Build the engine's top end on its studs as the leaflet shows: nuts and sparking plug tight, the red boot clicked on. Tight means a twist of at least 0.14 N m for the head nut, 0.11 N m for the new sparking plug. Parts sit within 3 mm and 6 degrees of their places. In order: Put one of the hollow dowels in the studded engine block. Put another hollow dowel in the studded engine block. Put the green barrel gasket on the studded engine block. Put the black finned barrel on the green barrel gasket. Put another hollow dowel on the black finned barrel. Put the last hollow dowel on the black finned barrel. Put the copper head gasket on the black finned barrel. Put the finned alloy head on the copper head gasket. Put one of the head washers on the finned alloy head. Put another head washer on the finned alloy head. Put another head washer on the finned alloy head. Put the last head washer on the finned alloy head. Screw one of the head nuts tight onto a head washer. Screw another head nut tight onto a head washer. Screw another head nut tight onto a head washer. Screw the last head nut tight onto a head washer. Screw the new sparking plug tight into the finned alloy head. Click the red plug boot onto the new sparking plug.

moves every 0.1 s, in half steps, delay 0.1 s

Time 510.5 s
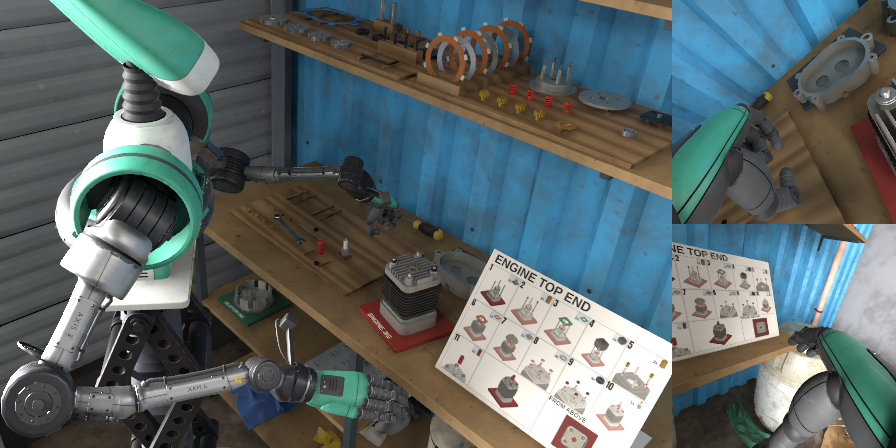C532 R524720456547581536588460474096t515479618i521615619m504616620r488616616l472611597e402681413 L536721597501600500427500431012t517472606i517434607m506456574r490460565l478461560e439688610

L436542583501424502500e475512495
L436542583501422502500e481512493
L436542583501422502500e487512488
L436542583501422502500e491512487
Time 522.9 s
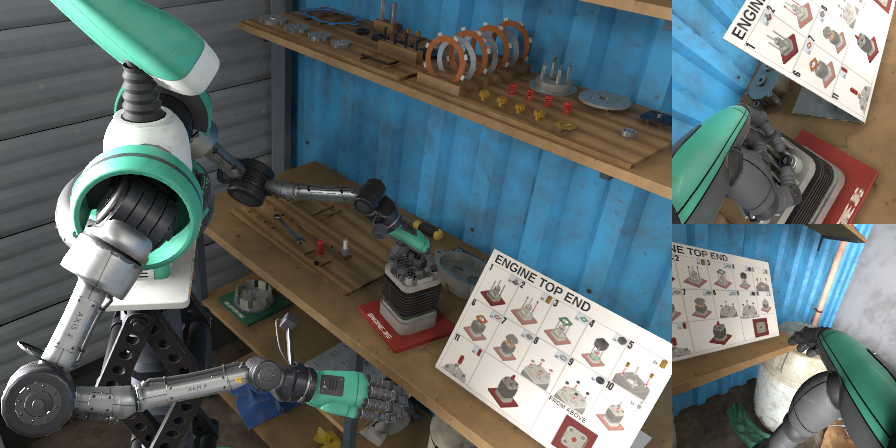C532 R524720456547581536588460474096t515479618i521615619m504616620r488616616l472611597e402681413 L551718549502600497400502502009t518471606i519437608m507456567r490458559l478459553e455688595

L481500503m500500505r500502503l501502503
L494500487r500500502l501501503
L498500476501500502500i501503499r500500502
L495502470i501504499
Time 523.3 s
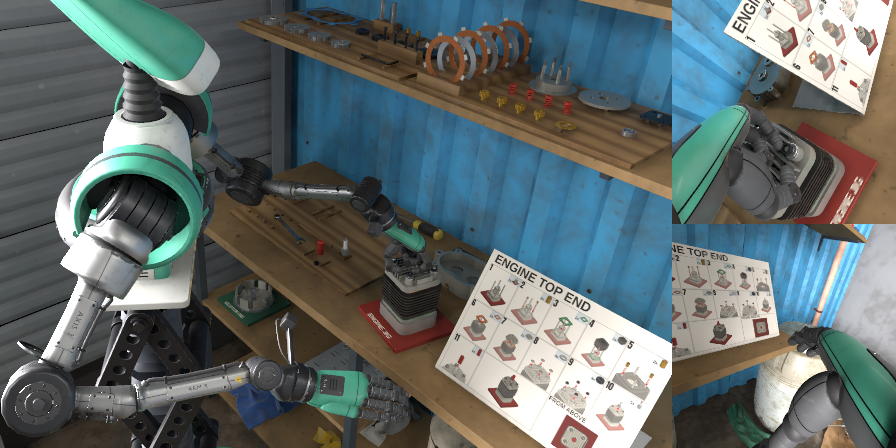C532 R525720456547581536588460474096t515479618i521615619m504616620r488616616l472611597e402681413 L548718550500600499400500502010t518470606i517433608m507457574r490461563l479461557e454688596

L516502476i501506499r500499501l500500501
L541502489r500499501
L536498506i500502499
L511498519i500499500r500500501
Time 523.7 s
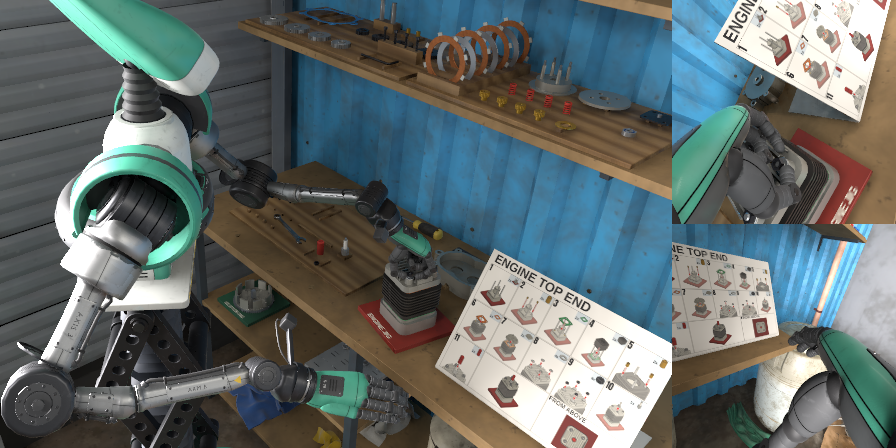C532 R524720455547581536588460474096t515479618i521615619m504616620r488616616l472611597e402681413 L553719546499600500400499502008t518470607i518438608m507457574r490460565l479461559e459686592

L503500529
L503502531t497498499
L482502528t494498499
L460504524t491497498
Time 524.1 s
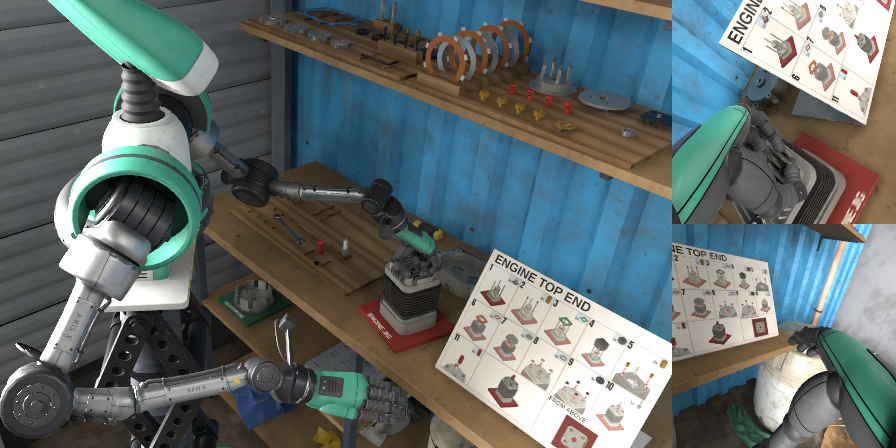C532 R524720455547580536588460474096t515479618i521615619m504616620r488616616l472611597e401681413 L554718548499600499400499502010t524472607i518437608m507457574r491460566l479461559e458686593

L465502509
L487500485t499499500
L497500471t501500501
L497500469i500502499
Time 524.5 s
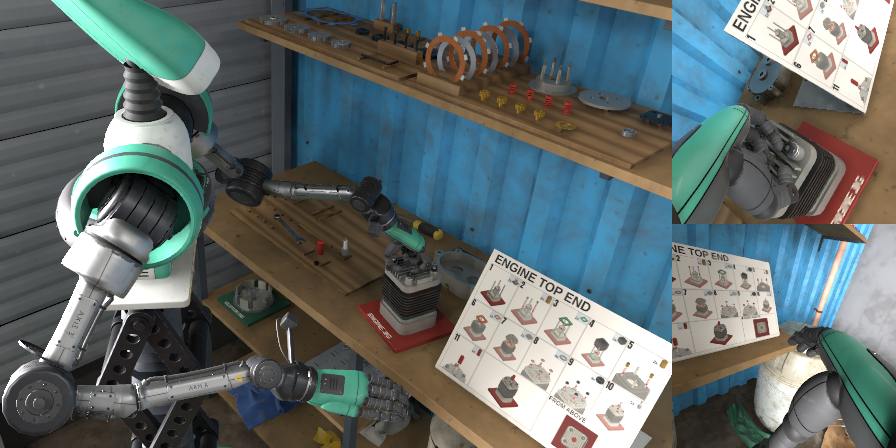C532 R525719457547581536588460474096t515479618i521615619m504616620r488616616l472611597e402681413 L549719550500600500400500501009t516469606i517434609m507457574r491460566l479461559e454688595

L516500476t501501500
L541500489i501505498
L535498507i500502500l500500501
L512500521
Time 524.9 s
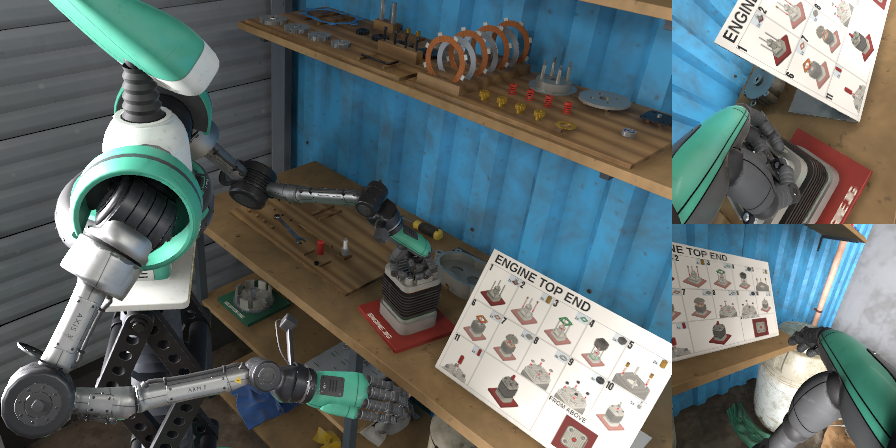C532 R524720455547581536588460474096t515479618i521615619m504616620r488616616l472611597e402681413 L552719545499600500400499502008t517470606i518436608m507457574r491460566l479461559e458687592

L502500530i500499500
L502502533t497498500
L482504528t494498500
L460506524t493498499
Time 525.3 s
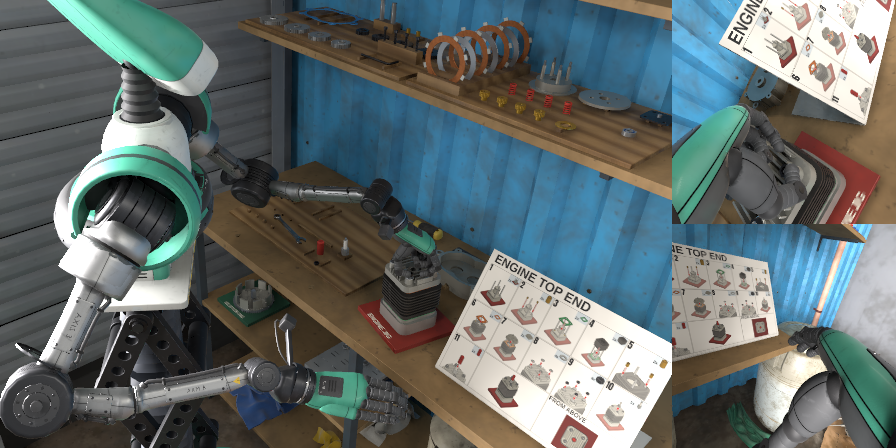C532 R524720455547580536588460474096t515479618i521615619m504616620r488616616l472611597e401681413 L554718548499600499400499502010t524472607i518436608m507457574r491460566l479461560e458686593

L467504510t492498499
L487500488t498500500
L495500473t500500501
L497500469500500500500t501500500i500502500
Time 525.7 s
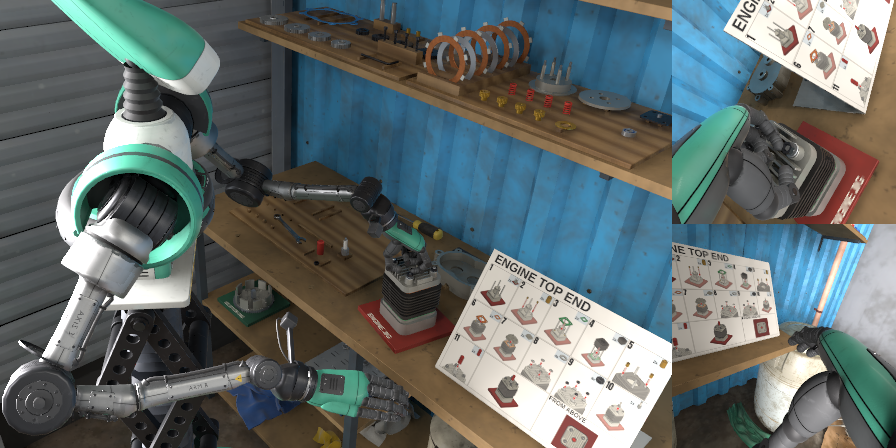C532 R525719456547581536588460474096t515479618i521615619m504616620r488616616l472611597e402681413 L548719550500600500400500502009t516469606i517434608m507457574r491460566l479461560e454688596

L518500475t501500500i501504499e520492486
L541500489i501506499
L535498507i500502499
L512498521
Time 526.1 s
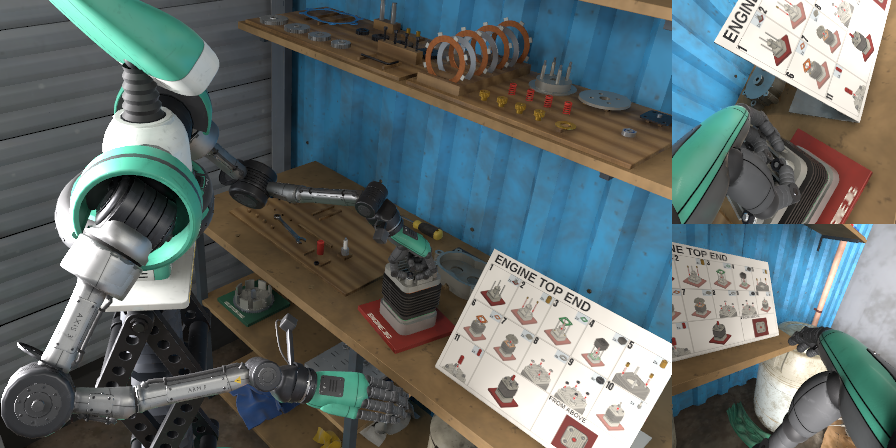C532 R524720455547581536588460474096t515479618i521615619m504616620r488616616l472611597e402681413 L552719545499600500400499502008t517470607i518437608m507457574r491460566l479461560e458687592

L503500529i500499500
L502502533t497498499
L482502531t494498499
L458504525t493497498
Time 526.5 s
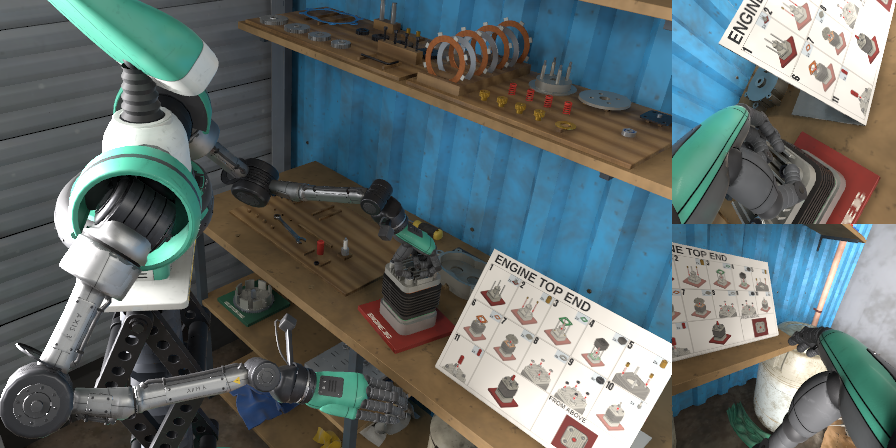C532 R524720455547580536588460474096t515479618i521615619m504616620r488616616l472611597e401681413 L554718548500600499400500502010t524472607i518437608m507457574r491460566l479461560e458686593

L465504509t493497498
L487500485t499499500
L497500471t500500501
L497500469
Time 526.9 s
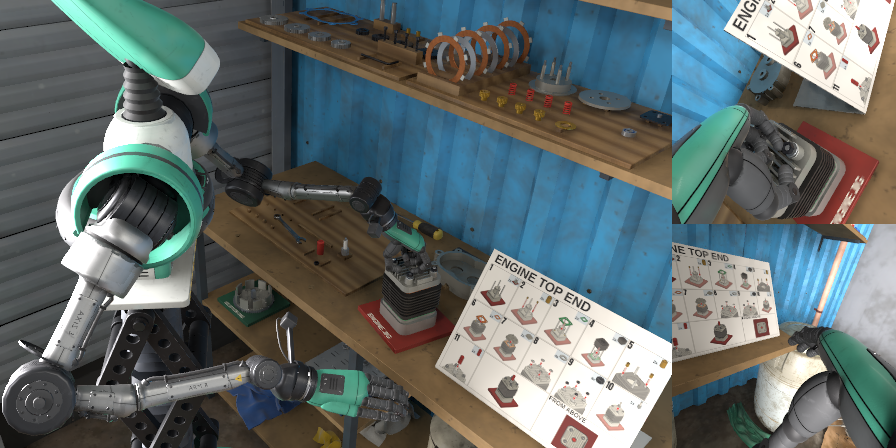C532 R525719457547581536588460474096t515479618i521615619m504616620r488616616l472611597e402681413 L549719550500600499400500501009t517469606i517434609m507457574r491460566l479461560e454688595

L516500476t501501500i501504498
L541500489i501505498
L535498507
L512500521i500500501
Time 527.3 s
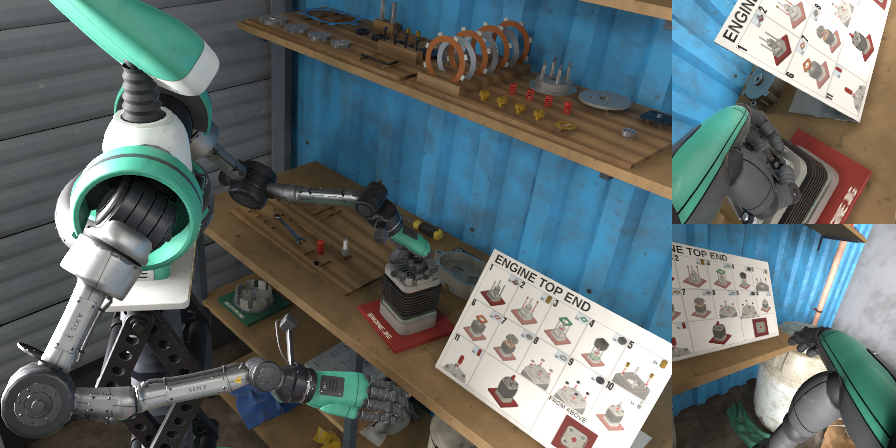C532 R524720455547581536588460474096t515479618i521615619m504616620r488616616l472611597e402681413 L553719545499600500400499502008t518470606i518437607m507457574r491460566l479461560e458687591

L502500530t499499500
L502502533
L482504528t494498500
L458504525t493498500
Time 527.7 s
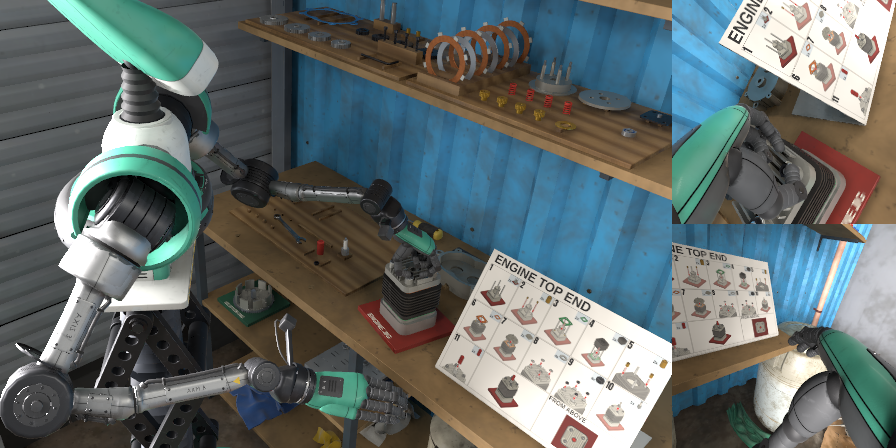C532 R524720455547580536588460474096t515479618i521615619m504616620r488616616l472611597e401681413 L554718548500600499400500502010t524471607i518437608m507457574r491460566l479461560e458687593

L463504518t492497499
Lt498499500
Lt500500499i500501499
Lt501501500
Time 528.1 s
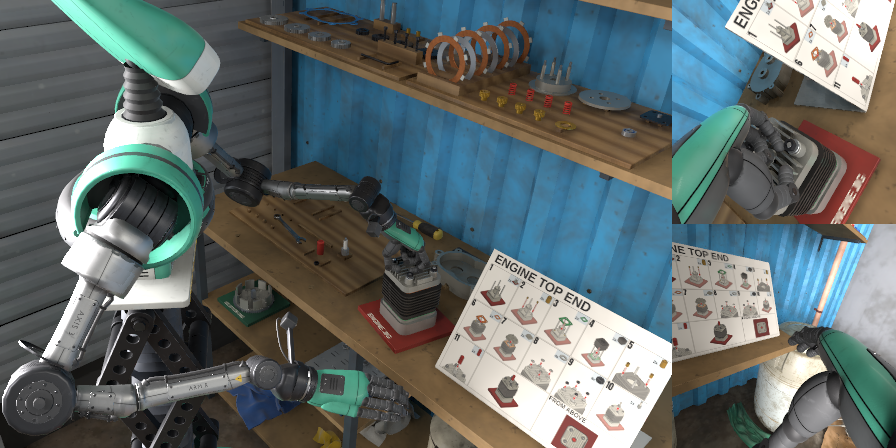C532 R525719456547581536588460474096t515479618i521615619m504616620r488616616l472611597e402681413 L548719552500600499400500501007t516469607i518436608m507457574r491460566l479461560e453689597

L499498496t501501500
hold
L500498494
L504498483
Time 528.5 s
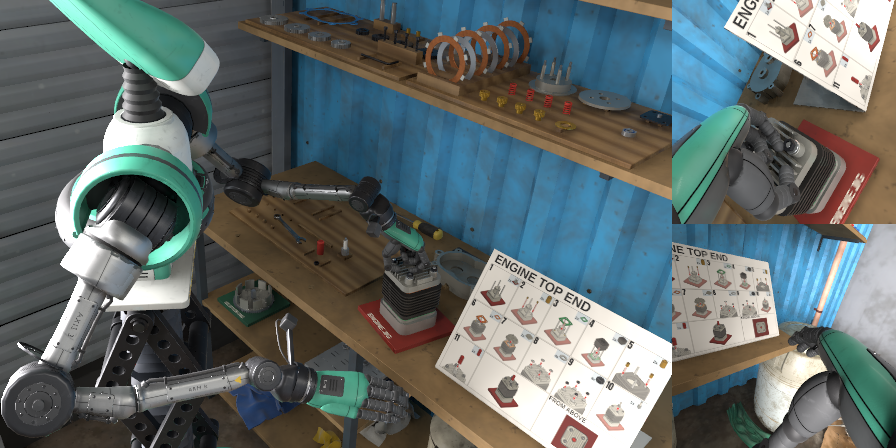C532 R525720456547581536588460474096t515479618i521615619m504616620r488616616l472611597e402681413 L548719551500600500400500501008t517470606i518436608m507457574r491460566l479461560e453688597

L504498473
L497498466i500502499
L504500468
L530502483
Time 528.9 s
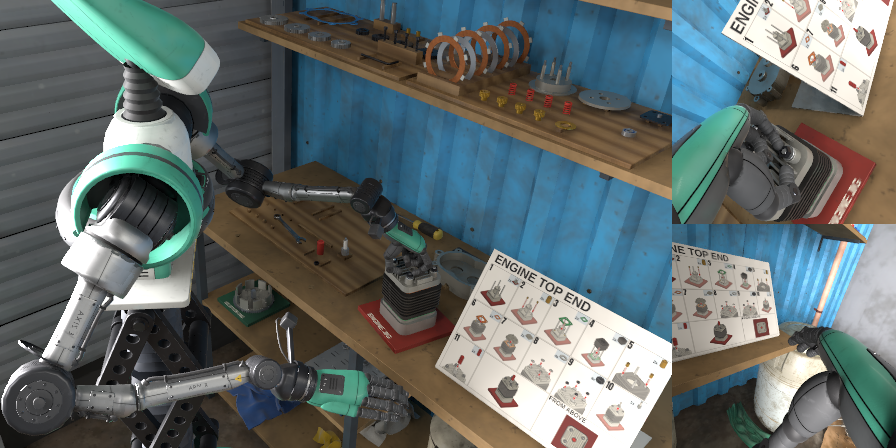C532 R525720456547581536588460474096t515479618i521615619m504616620r488616616l472611597e402681413 L549719547500600499400500501010t517470606i517433609m507457574r491460566l479461560e455688594

L541500499i500504499
L523498515i500501500
L505500525i500499501
L504500533e497494521
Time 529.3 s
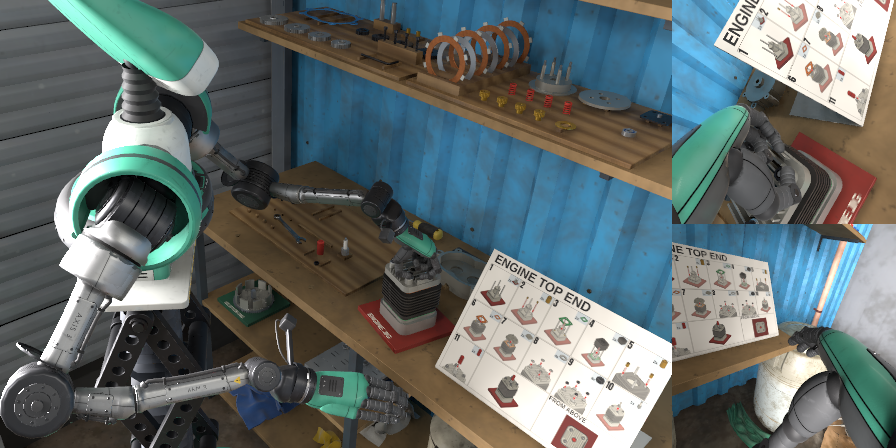C532 R524720455547581536588460474096t515479618i521615619m504616620r488616616l472611597e402681413 L554719546499600499400499502009t519471607i518438607m507457574r491460566l479461560e458687591

L495500531i500499500
L468502527
L456502519t493499499
L474502501t493499499
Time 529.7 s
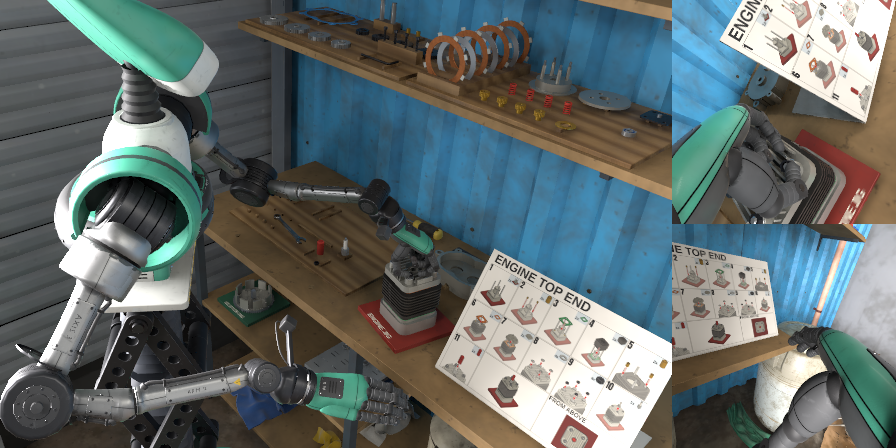C532 R524720455547581536588460474096t515479618i521615619m504616620r488616616l472611597e402681413 L551719549500600500400500502008t522470607i518437608m507457574r491460566l479461560e456687595

L494500481t498500500
L497500469t500501500
L505500469t501500500i500503499
L530500480t501500500i501505498
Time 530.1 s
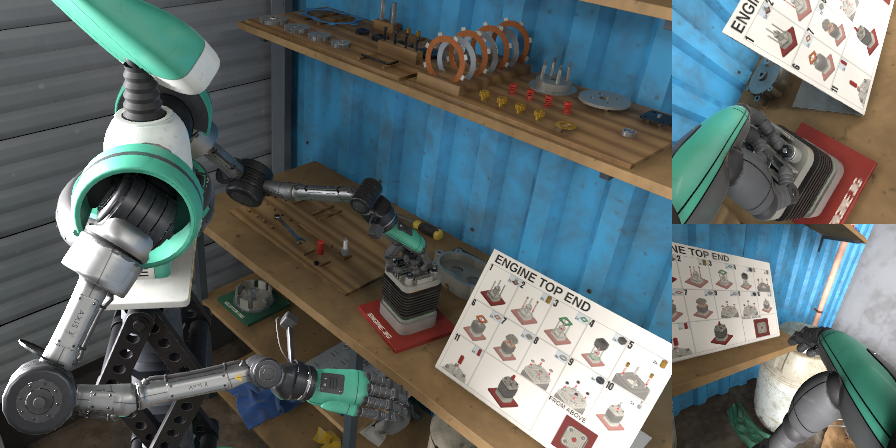C532 R525720456547581536588460474096t515479618i521615619m504616620r488616616l472611597e402681413 L549719549500600499400500501010t516470606i517433609m507457574r491460566l479461560e454688595

L541500499
L523498515i500501500
L505500525i500499501
L503502531
